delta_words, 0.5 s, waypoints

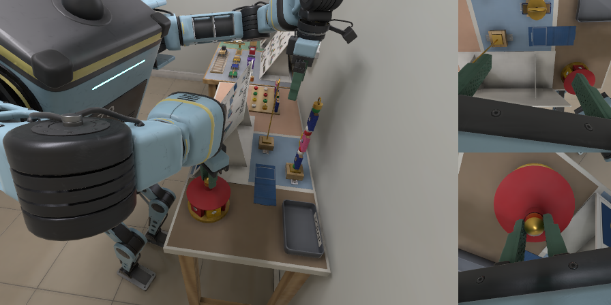R -31 496 421, 0 100 1, -61 0 79, 25. L 195 279 574, 0 100 0, -37 0 -93, 110. Base. Camera 614, 4 68 73, 100 -5 0

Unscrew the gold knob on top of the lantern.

R left 1 down 4 near 2 ccw 68 close 25 L up 1 near 1 tipaway 0 B499500500
